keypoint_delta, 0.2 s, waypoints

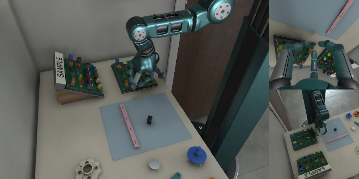R 1 531 627, -31 95 2, -93 -30 -21, 29, tips 0 -23 152, 20 11 153, -20 11 153. Base. Camera 1370, 0 67 74, 100 0 0

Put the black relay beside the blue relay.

R514501449491498484500498486t500501500i500499500m501499500 B500500500
